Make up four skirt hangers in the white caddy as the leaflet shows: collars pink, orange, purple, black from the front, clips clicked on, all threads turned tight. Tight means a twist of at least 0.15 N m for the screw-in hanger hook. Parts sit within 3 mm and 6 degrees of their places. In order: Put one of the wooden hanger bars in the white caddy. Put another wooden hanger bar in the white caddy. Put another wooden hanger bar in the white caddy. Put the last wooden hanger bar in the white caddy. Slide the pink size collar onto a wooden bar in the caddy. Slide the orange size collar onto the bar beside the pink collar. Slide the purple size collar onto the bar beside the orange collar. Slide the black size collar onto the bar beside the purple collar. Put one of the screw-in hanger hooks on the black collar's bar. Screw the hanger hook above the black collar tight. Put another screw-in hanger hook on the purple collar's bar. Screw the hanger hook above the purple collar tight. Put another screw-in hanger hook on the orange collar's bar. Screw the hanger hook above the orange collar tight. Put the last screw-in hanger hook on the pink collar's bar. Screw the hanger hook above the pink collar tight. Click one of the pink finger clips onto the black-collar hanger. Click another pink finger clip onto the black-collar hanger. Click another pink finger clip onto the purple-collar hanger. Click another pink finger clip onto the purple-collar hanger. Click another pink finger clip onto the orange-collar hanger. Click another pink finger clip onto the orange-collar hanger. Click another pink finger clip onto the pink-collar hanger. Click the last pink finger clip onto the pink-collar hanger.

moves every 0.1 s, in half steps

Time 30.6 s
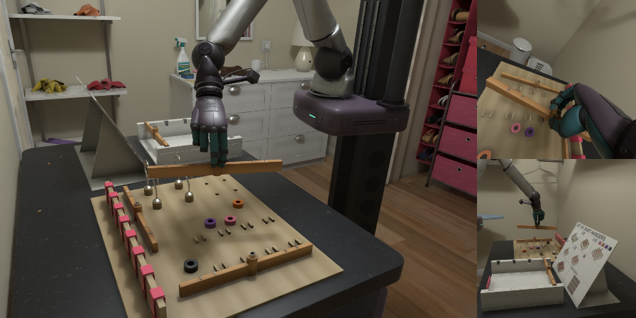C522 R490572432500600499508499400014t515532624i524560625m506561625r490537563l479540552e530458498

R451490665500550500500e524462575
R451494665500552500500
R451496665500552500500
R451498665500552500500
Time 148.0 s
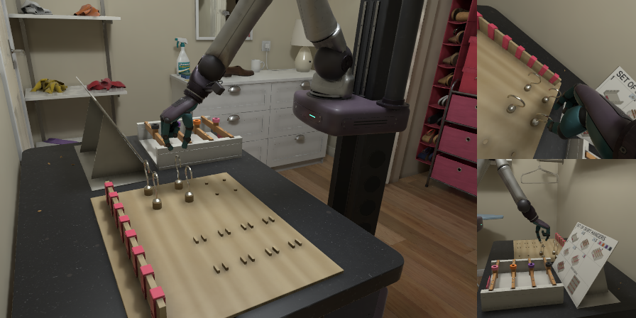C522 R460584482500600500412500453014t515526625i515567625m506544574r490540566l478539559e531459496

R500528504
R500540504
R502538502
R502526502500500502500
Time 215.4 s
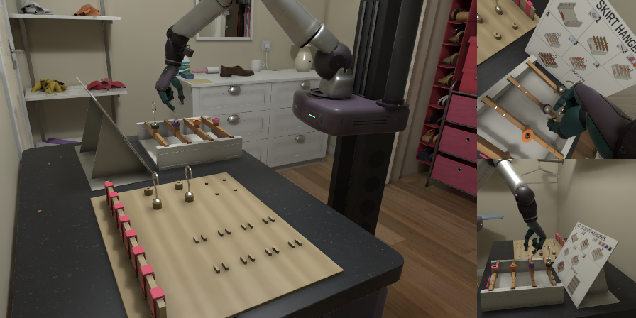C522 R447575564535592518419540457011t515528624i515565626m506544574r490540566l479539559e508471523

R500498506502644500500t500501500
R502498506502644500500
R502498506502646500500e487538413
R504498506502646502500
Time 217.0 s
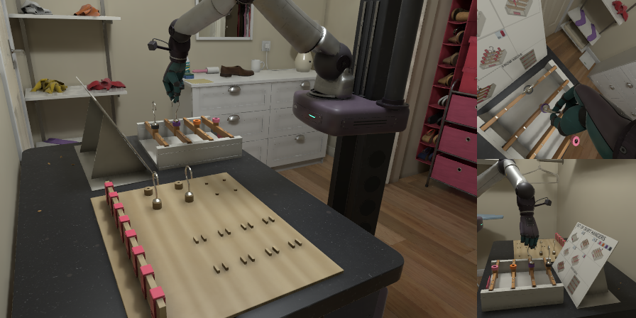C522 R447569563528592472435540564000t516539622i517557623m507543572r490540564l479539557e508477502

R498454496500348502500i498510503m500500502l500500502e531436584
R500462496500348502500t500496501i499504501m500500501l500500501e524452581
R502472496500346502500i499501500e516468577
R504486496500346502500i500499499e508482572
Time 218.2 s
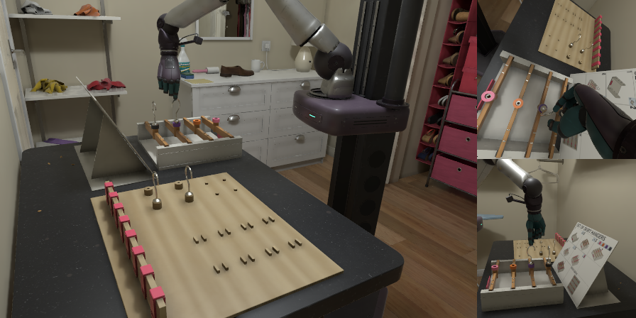C522 R446567563491592538520539410007t515529625i516558622m507543574r490540566l478539560e510469530

R502558508502526500500i499508503
R496542508500588500500i499506502
R498512502500624500500i499501501e499500480
R498500500500644500500e502496470
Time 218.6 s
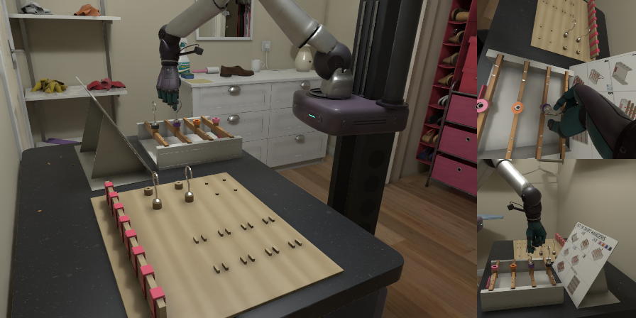C522 R446575564505592539491539408011t515529625i515566626m507543574r490540566l478539560e507472530

R498498502500650500500i500499500
R496498502500652502500
R498498504500652502500e503498444
R498498504502652502500
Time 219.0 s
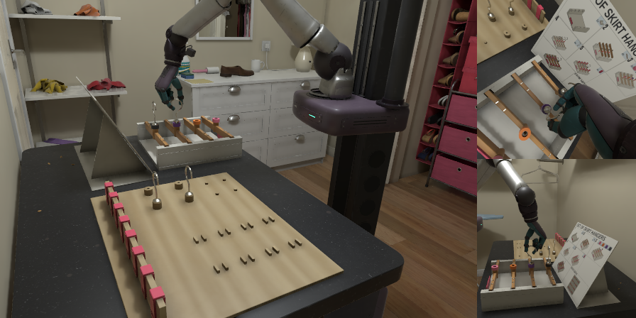C522 R447575564533592521423539449011t515528625i515565626m507543574r490540566l478539560e508471523

R500498506502652500500i500500499
R500498506502652500500e492526416
R502498506500652500500
R502498504500652502500t501501500e485552407
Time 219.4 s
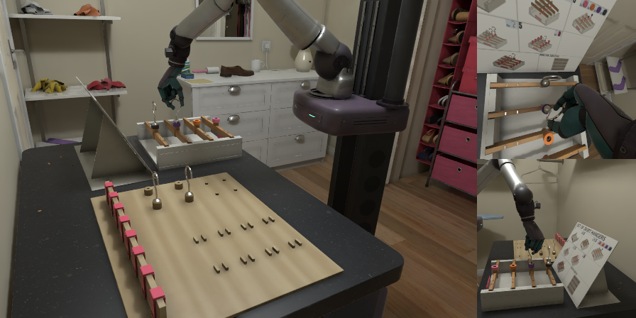C522 R447575564538592488412540527011t514528625i515564625m507543574r490540566l478539560e507475510

R504498504502652502500
R506498504502652500500
R506498504502650500500t501501499e480578427
R504498504500632500500
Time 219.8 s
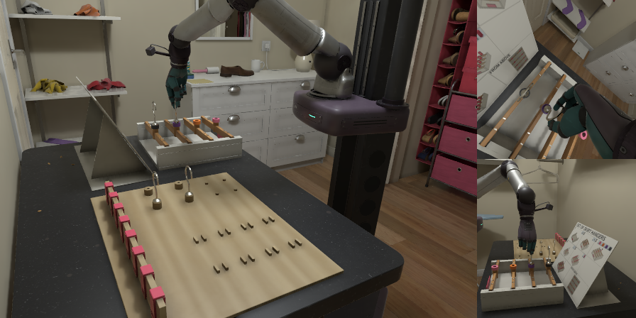C522 R447575563515592464466539585010t515529624i515565625m507543574r490540566l478539560e504485496

R504498502500604500500i499501501
R502498502500540500500
R500498502500476500500e500492506
R498486500500414500500
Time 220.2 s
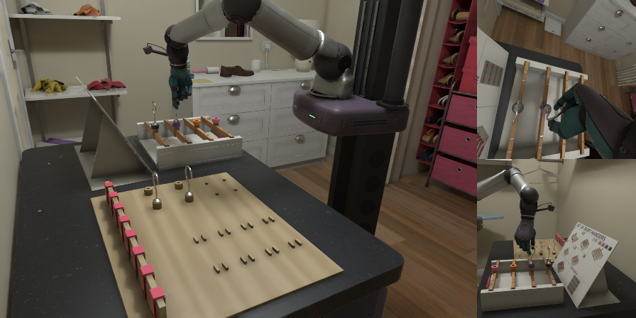C522 R446575563501592461497539592010t515529624i515566626m507543574r490540566l478539560e503490492

R498472500500376500500t501500501i500499500
R498460498500356500500t500499501e529416563
R498454498500350500500e532418574
R498452498500348500500e532426578
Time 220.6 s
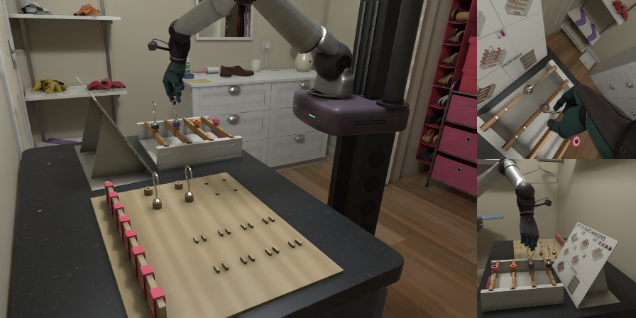C522 R447569563529592472435540564011t515529625i515565626m507543574r490540566l478539560e507478501

R498454496500348502500e530434582
R500462496500346502500e524450581
R502474496500346502500e516466577
R502486496500346502500e508482572
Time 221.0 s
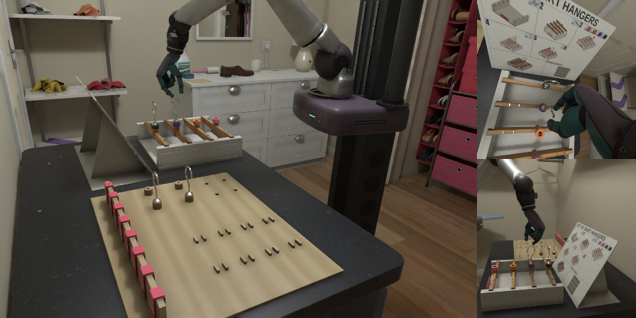C522 R447563563540592505409540489011t515528625i515565626m507543574r490540566l478539560e512468515

R504492496498348502500e501492564
R506496496498348500500e497500556
R506500498498348500500
R506512500500348500500
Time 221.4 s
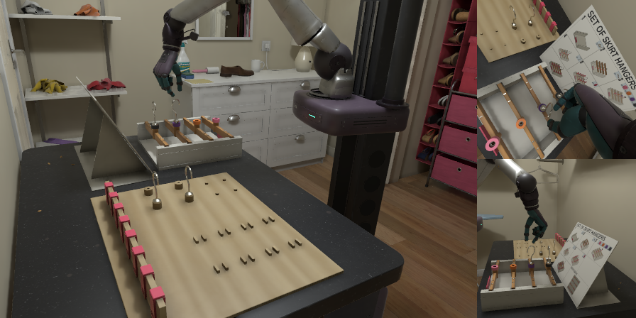C522 R446562564521592533451540422011t515528625i515565626m507543574r490540566l478539560e512467525

R508528500498352500500e484518531
R506546500498370500500
R506556500498394500500
R504546502500432500500i500501500
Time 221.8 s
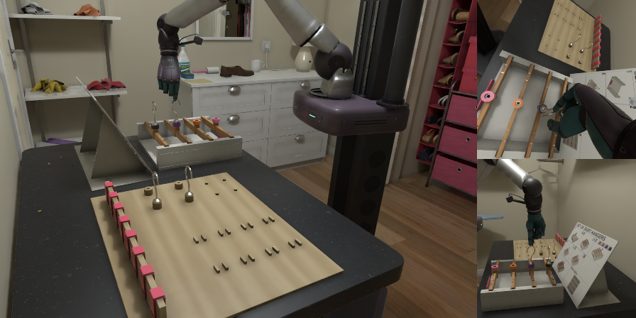C522 R446567563491592538520539410009t515528625i515562625m507543574r490540566l478539560e509470529

Ri500503500
hold
hold
hold
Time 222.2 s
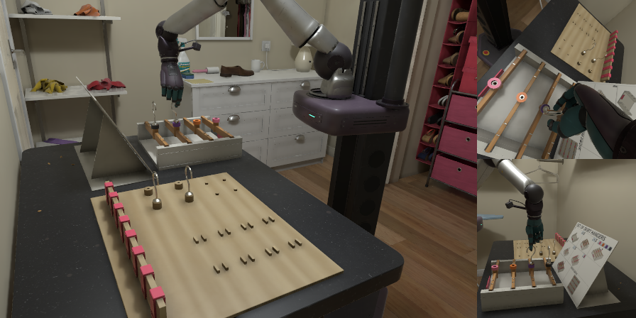C522 R446572564486592536534539414011t515528625i515565625m507544574r490540566l478539560e508472530

hold
R500510500500528500500
R500520500500560500500
R498520500500600500500e493508486
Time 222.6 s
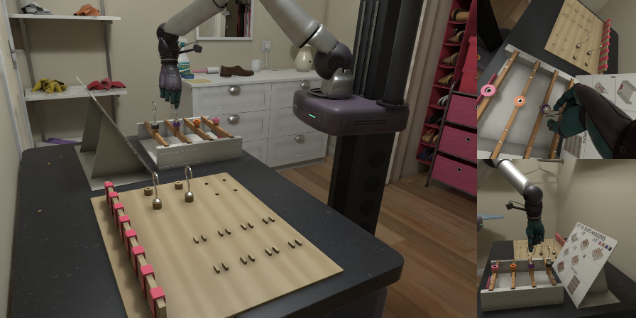C522 R446574564494592539516539409011t515528625i515565625m507544574r490540566l478539560e507472530

R498510500500628500500e497502478
R496502500500644502500e502496468
R498500502500650502500
R498498504500652502500
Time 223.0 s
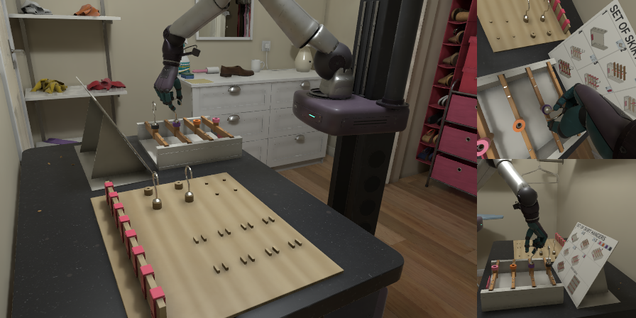C522 R446575564524592531444539427011t515528625i516564625m507544574r490540566l478539560e507472526

R498498504500652500500t500501500e503500446
R498498504500652500500
R500500504502652500500i499500501e496518422
R502498506502652500500t501501499
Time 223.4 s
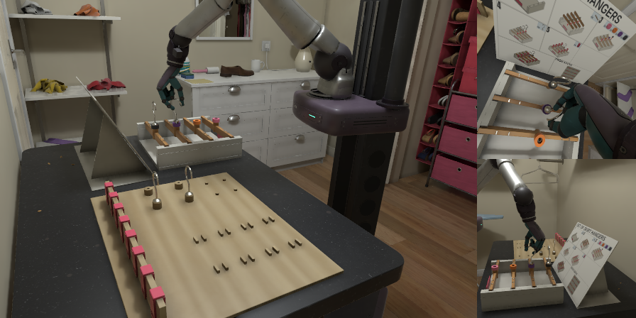C522 R447575564540592501408540498010t514529625i515564626m507543574r490540566l478539560e507473516

R502498506502652500500e489538410
R504500506502652500500i499501500
R504500506502652502500t501500500e481564409
R506498504502652500500
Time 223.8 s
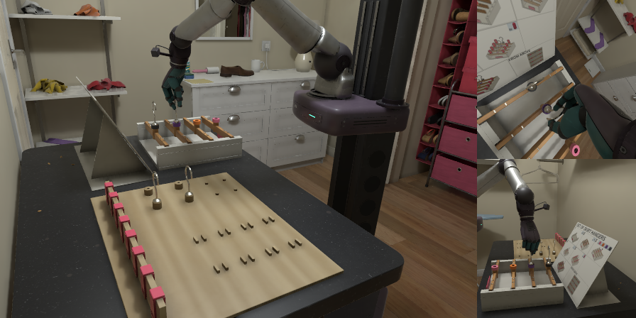C522 R447575563526592470440539570010t514529624i515564626m507543574r490540566l478539560e506480502

R506498504500648500500e480580427
R504498502500632500500t502500500
R504500502502602500500i500501499
R502500502502540500500
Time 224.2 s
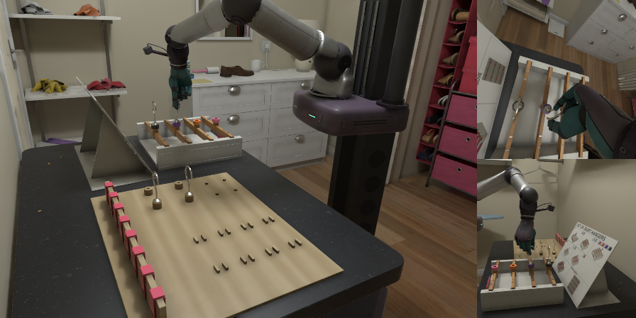C522 R446575563500592461501539592010t515529624i515565625m507544574r490540566l478539560e503491492

R500498502500476500500
R498484502498414500500t501500501e514452529
R498470500498376500500t500500501e523428547
R498458498500356500500t499500500i500500501e529416561
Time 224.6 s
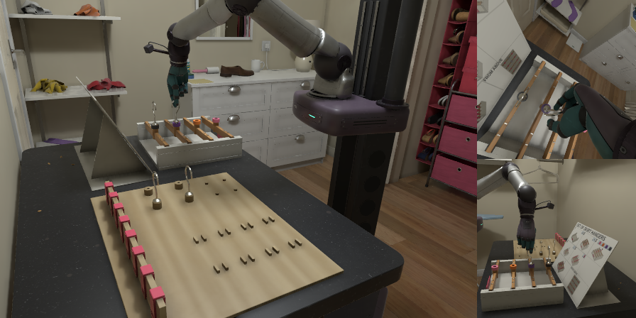C522 R446572563518592464459540582011t516529625i515565625m507544574r490540566l478539560e504486495

R498454496500350500500e534414572
R498454496500348502500i500499500e532420578
R498454496500348502500e530434580
R500462496500348502500e524448579
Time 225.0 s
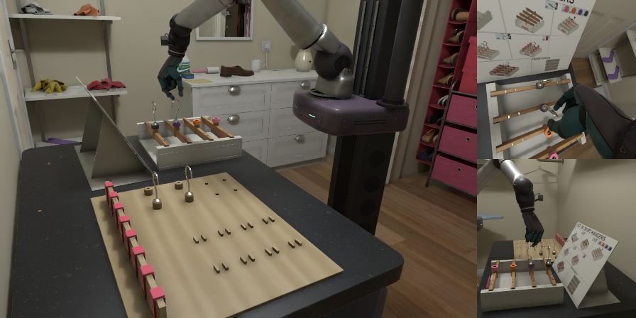C522 R447565563539592491410540520010t515529624i515565625m507543574r490540566l478539560e510472508

R502474496500348502500e516466577
R504486496500346502500e508480572
R504494496498346502500e501492564
R504496498498348500500
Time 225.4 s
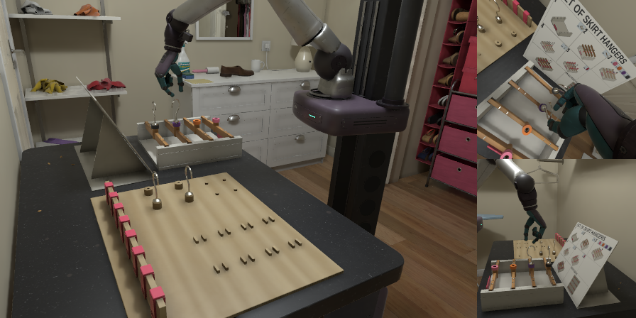C522 R447562564531592525428540443010t515529624i515565625m507543574r490540566l478539560e512468520

R506500498498348500500
R506512500500348500500
R508528500498352500500e484516531
R506546500498368500500e477524521
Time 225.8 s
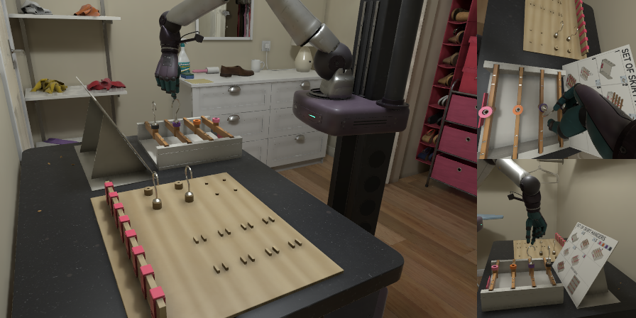C522 R446565564501592540498540408010t515529624i515565625m507543574r490540566l478539560e510469527

R506558500498398500500e475528513
R502556500500460500500
R500544500500526500500
R498526498500588500500
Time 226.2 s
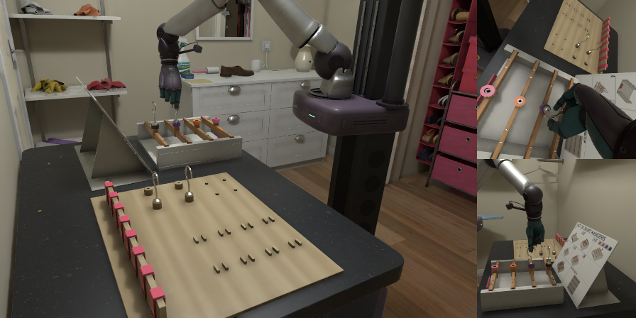C522 R446574564494592539515539409010t515529624i515565625m507543574r490540566l478539560e507473529

R498512500500624500500e499502482
R498502502500644502500e502496470
R498498502500650502500
R498498502500652502500
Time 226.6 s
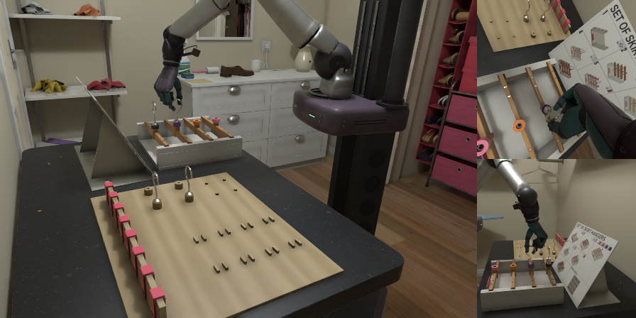C522 R446575564524592531444539427011t515528624i515565625m507543574r490540566l478539560e507473525

R498498504500652500500e503502446
R498498504500652500500
R500498504500652500500
R502498504502652502500e494526416
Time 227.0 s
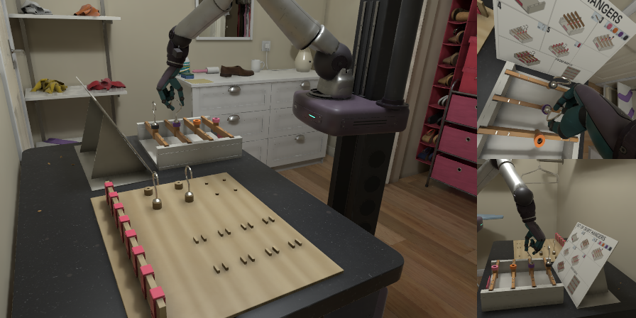C522 R447575564540592500408540497011t514528624i515565625m507543574r490540566l478539560e507473516

R504498506502652500500
R504498506502652500500t502501500
R504498506502652500500e483566411
R504498504502652500500
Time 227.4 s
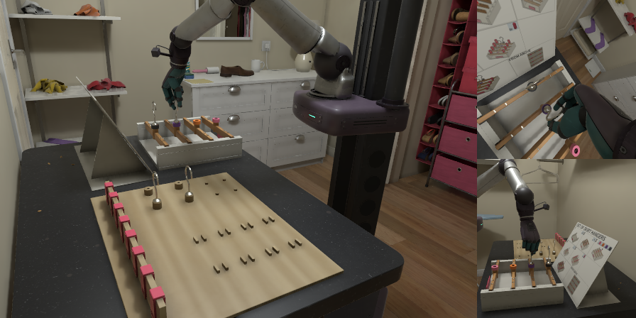C522 R447575563526592470440540569010t515529624i515565625m507543574r490540566l478539560e505480502

R504498502502650500500
R504498502502632500500e481572447
R506500504502604500500t501501501
R504500502500540500500
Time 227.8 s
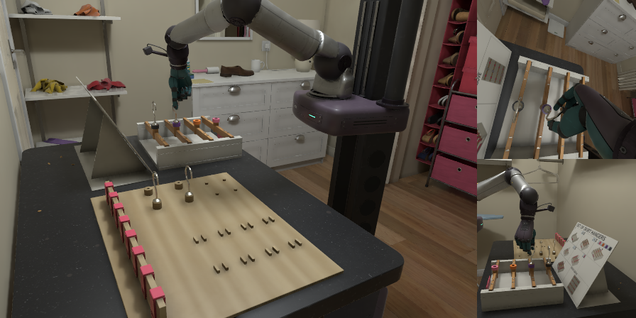C522 R446575563500592461501539592010t515529625i515565625m507543574r490540566l478539560e503492491

R500496502500474500500
R498484500500414500500e513452527
R496470500500376500500t500500499e520432543
R498460498500358500500t499499499e527418559
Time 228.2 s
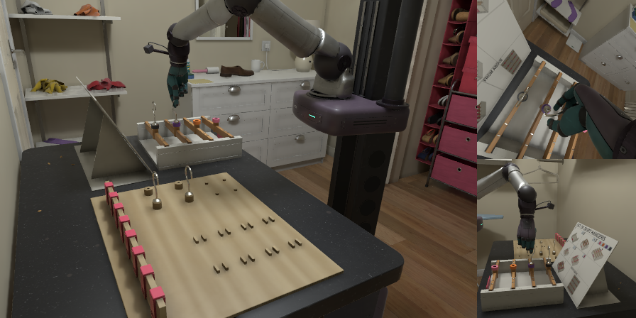C522 R446572563518592465459539582009t516530625i515565625m507543574r490540566l478539560e504487494

R498456498500350500500e530414573
R498454498500348500500e532420580
R500454496500346502500e530432582
R500462496500346502500e524448581
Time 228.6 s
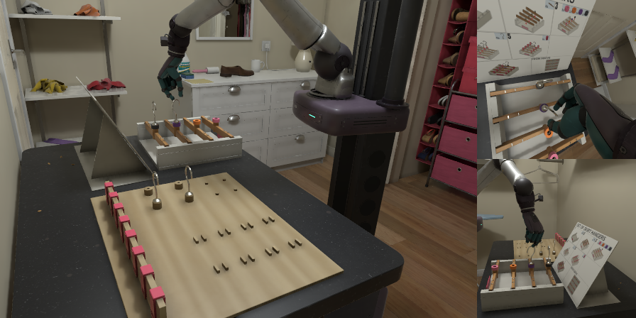C522 R447565563539592492410540520010t515529624i515565625m507543574r490540566l478539560e509473507

R502472496500348502500e516464575
R502486496500348500500e506480570
R504494496498348500500e499492564
R506496496498348500500
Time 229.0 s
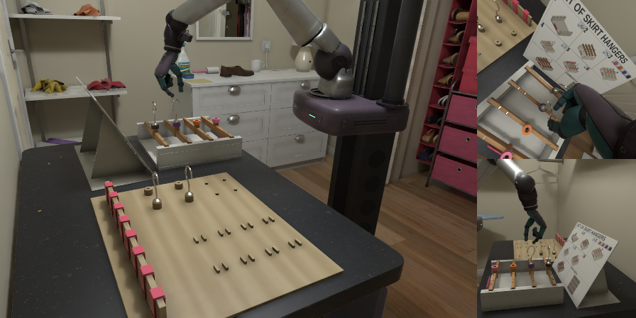C522 R446563564531592525428540443010t515529624i515565625m507543574r490540566l478539560e511468519

R506500498498348502500
R506510498498348502500e490510539
R506526500498350500500e484518531
R506546500500368500500e477526521
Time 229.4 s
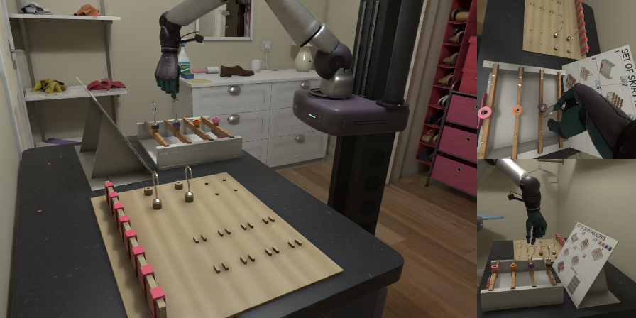C522 R446565564501592539498539408010t515529624i515565625m507543574r490540566l478539560e510469526

R506556502500394500500e477526517
R504546502500432500500
Ri499506502
hold
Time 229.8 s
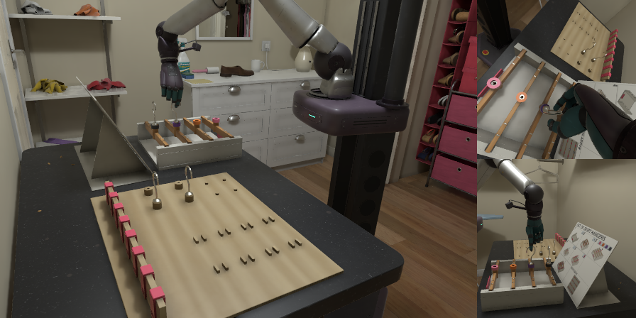C522 R446572564486592537533539414010t515529624i515564625m507544574r490540566l478539560e507472528

hold
R504498498
hold
R502506500500516500500
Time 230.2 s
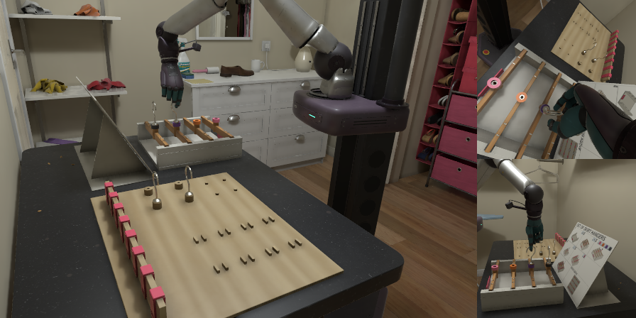C522 R446572564486592537533539414010t515529624i515565625m507544574r490540566l478539560e507472528

R500516500500544500500
R498520500500580500500
R496514500500614500500e495506486
R496506502500636500500e499502476
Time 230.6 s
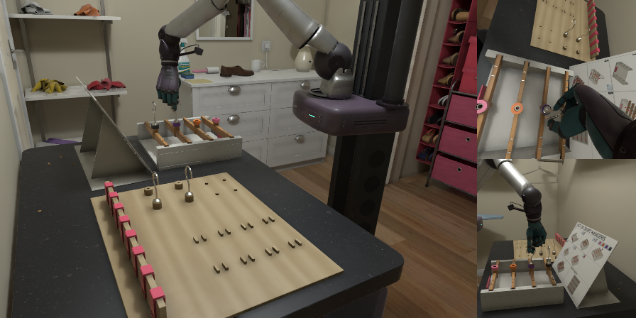C522 R446575564505592539490539409010t515529624i515565625m507544574r490540566l478539560e506473528

R498502502500646500500
R498500502500650502500
R498498504500652502500e503498450
R498498504500652502500
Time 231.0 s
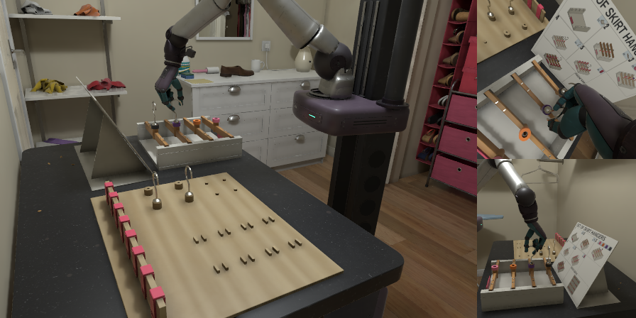C522 R447575564533592521423539449010t514528624i515564625m507543574r490540566l478539560e507473522

R500498506500652500500m499500500
R500500506502652500500e494522422
R502500506502652500500
R502500506502652500500t501501500e487550407
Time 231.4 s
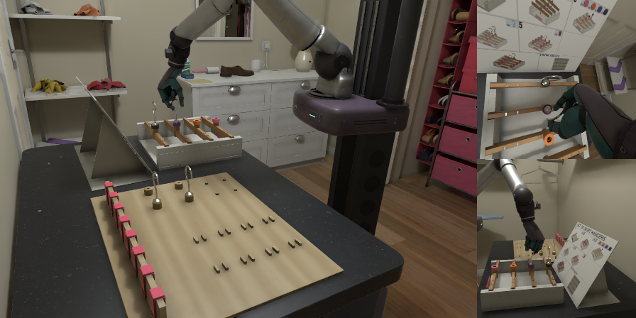C522 R447575563538592488412540527011t514528624i515564625m506544574r490540566l478539560e506476510

R504498504502652502500
R504498504502654500500
R506498504500654500500i499502501m501500500e482578425
R506500504500642500500t502501501
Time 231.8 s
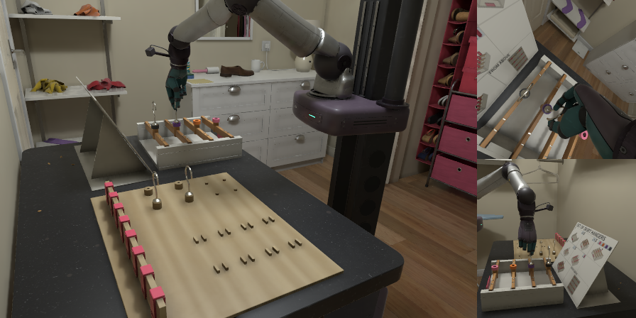C522 R446575563514592463466540585010t515529624i515565626m506544574r490540566l478539560e504486496

R506500502502622500500
R504500502502572500500
R502500502500506500500t501500500m499500500
R498492502498442500500e507472518
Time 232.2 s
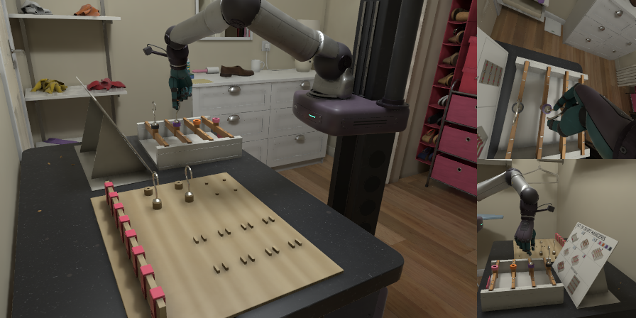C522 R446575563501592461497539592010t516529625i515565626m506544574r490540566l478539560e502493491

R496478500498392500500t500500499e516442535
R496464500500364500500i500500499e523424551
R498456498500352500500e529412565
R498454498500350500500t499499500e532416574
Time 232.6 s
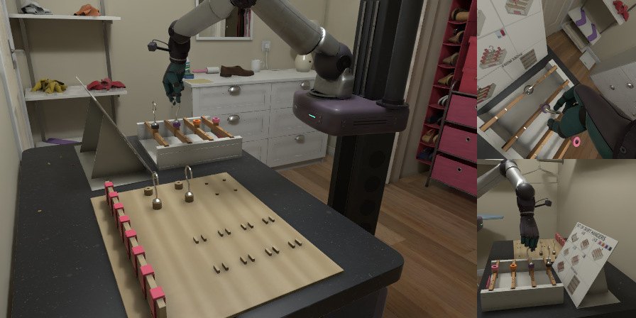C522 R446570563529592472435540564010t516529624i515565625m506544574r490540566l478539560e506482498

R498452496500348502500e532424578
R500458496500348502500e528438579
R502468496500346502500e520454577
R504480496500346502500e512472573
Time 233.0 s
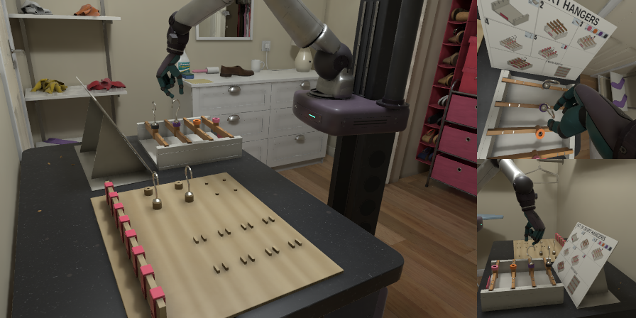C522 R447564563540592505409540490010t515529624i515565625m506544574r490540566l478539560e510471511

R502490496500348502500e504484568
R504494496498348500500e499494560
R506498496498348500500
R506506498498348500500
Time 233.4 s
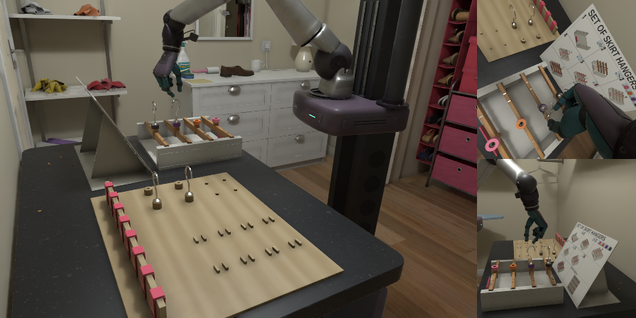C522 R446563564522592533451540422011t515529624i515565625m506544574r490540566l478539560e511468522

R508520500498348500500e486514535
R506536500498360500500e481522525
R506554500498378500500e477526517
R504558500498428500500e479526511
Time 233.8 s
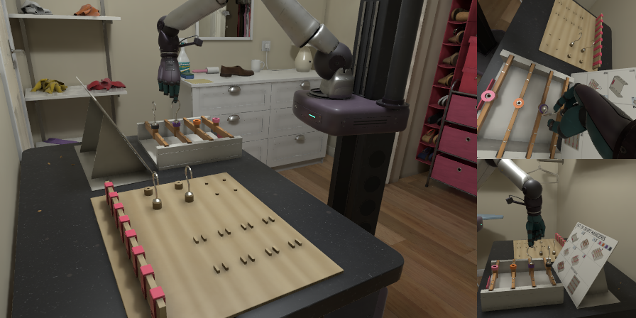C522 R446569564492592538521539410010t515529624i515564625m506544574r490540566l478539560e508471527

R502552502500492500500
R500536500500558500500
R498518500500608500500
R498508500500636500500e499502476
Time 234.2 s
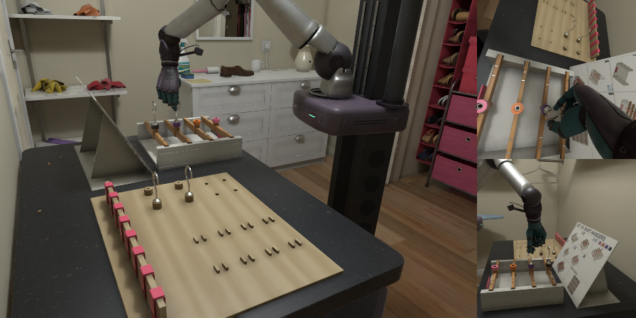C522 R446575564505592539491539408011t515529624i515565625m506544574r490540566l478539560e506474527

R496500502500648500500e502498466
R496498502500652502500
R498498504502652502500t501501500i500500501e503500450
R500498504500652502500
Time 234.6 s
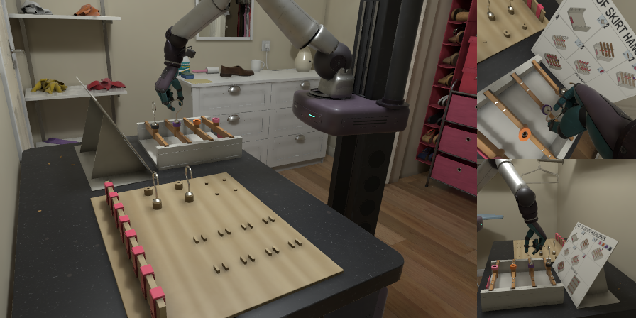C522 R446576564533592522424540449011t514528624i515565626m506544574r490540566l478539560e506473521

R500498504500652500500e498514430
R500498504500652500500
R502500506502652500500
R502500504502652500500e489548410
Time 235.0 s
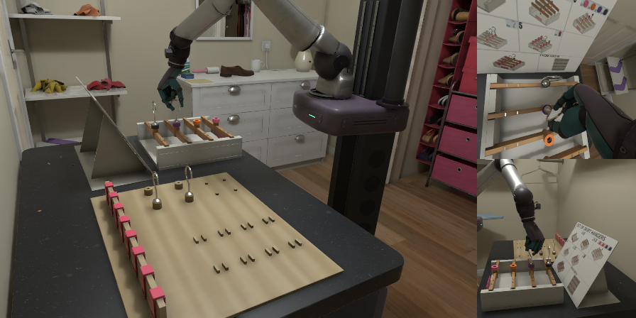C522 R446576563538592488412540527011t514529624i515565626m506543574r490540566l478539560e506476510

R504500506502652500500t502501500i500500499
R504498504502652500500e483574413
R506498504502654500500
R506498502502642500500i499500500
